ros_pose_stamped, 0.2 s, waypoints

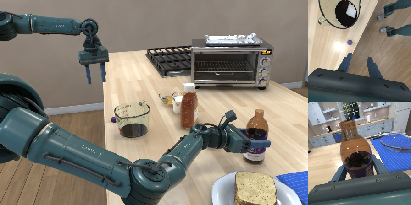R 627 -593 83, 72 -67 -18, -68 -73 1, 66. L 549 38 207, 0 0 -100, -85 53 1, 46. Camera -154 -740 527, 75 53 -39, 56 -83 -4
right_pose: {position: {x: 0.6272, y: -0.5929, z: 0.0834}, orientation: {x: 0.717, y: -0.276, z: 0.594, w: 0.238}}
right_gripper: {position: 0.0660}
left_pose: {position: {x: 0.5485, y: 0.0380, z: 0.2072}, orientation: {x: 0.486, y: -0.874, z: -0.003, w: 0.001}}
left_gripper: {position: 0.0459}

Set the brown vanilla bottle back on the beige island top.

right_pose: {position: {x: 0.6262, y: -0.5929, z: 0.0834}, orientation: {x: 0.717, y: -0.276, z: 0.594, w: 0.238}}
right_gripper: {position: 0.0990}
left_pose: {position: {x: 0.5483, y: 0.0382, z: 0.2073}, orientation: {x: 0.486, y: -0.874, z: -0.002, w: 0.001}}
